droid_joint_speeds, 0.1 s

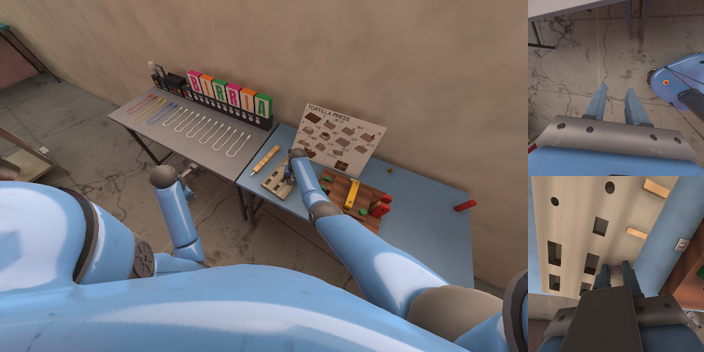R joints -17 35 46 0 -82 16, 605 -59 42, 0 0 -100, 0 -100 0, 25. L joints 29 -4 130 0 -112 114, 380 382 198, 21 11 -97, -58 -79 -22, 34. Torso joints 808. Base. Camera 97 11 870, 53 8 -84, 16 -99 0

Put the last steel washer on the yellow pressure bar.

[0.00, -0.05, 0.09, 0.01, -0.02, 0.00, 1.00, 0.01, -0.01, 0.02, 0.00, 0.00, 0.00, 0.64, 0.000, 0.000, 0.000, 0.00]
